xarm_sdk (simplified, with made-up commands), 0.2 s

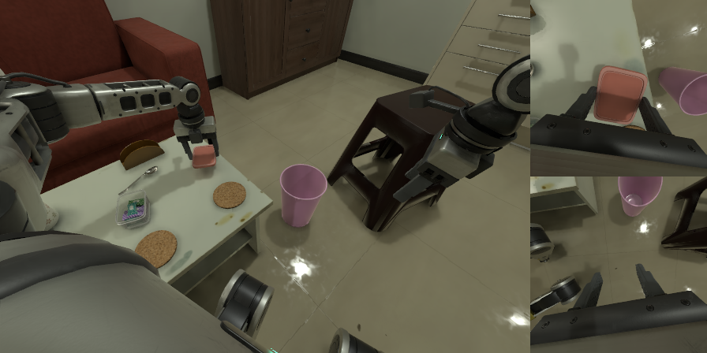R 459 -86 199, 4 16 -99, 97 -23 0, 60. L 457 452 52, 1 -1 -100, 63 -78 1, 74. Base. Head 28 48. Camera 109 37 499, 59 32 -74, 47 -88 0
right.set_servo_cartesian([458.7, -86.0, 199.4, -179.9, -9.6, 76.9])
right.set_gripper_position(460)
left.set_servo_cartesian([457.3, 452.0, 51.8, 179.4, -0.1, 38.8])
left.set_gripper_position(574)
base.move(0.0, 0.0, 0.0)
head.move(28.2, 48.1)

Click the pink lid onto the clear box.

right.set_servo_cartesian([458.7, -86.0, 199.5, -180.0, -9.6, 76.9])
left.set_servo_cartesian([456.7, 396.0, 77.8, 179.4, -0.1, 29.3])
left.set_gripper_position(498)
head.move(28.1, 48.0)
